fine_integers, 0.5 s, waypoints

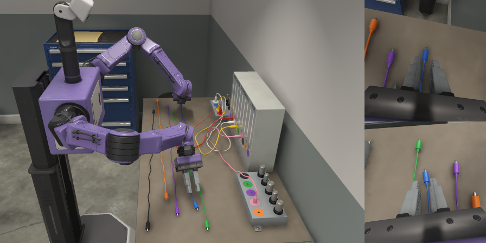R 506 -337 901, 14 -69 -71, -98 -20 0, 20. L 515 393 900, 1 71 -71, 100 -1 1, 20. Base. Camera 382 -1207 1684, 8 87 -50, 100 -8 2
50565,-33740,90098,19549,-15946,8107,2042,51546,39338,90030,-17691,-17534,-7409,2042,0,0,0

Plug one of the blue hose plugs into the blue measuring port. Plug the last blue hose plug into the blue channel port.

51126,-36653,86830,19587,-16003,8130,2043,51748,42507,86753,-17732,-17523,-7290,2042,15,0,-2
